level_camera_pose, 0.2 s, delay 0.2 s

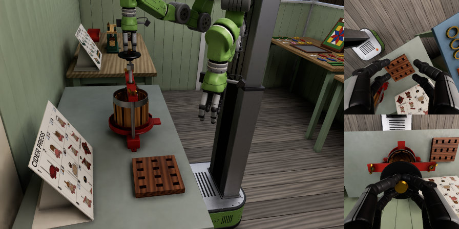R -172 334 1180, 0 100 0, 20 0 -98, 0, tips 19 -6 145, 18 6 145, -18 11 146, -18 -13 146. L 149 410 764, 0 100 0, -36 0 -93, 49, tips 19 33 147, 18 -32 147, -18 -33 147, -18 33 147. Base. Camera 765, 3 48 88, 100 -6 0
R457584545500600500520500402000t500500500i500500500m500500500r500500500 L537603441500600500464500407049t500500500i500500500m500500500r500500500 B500500500

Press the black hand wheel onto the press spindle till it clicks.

R458584545500600500520500402000t499511494i500482490m500479489r500523489 L537603441500600500464500407050i500499500m500499500
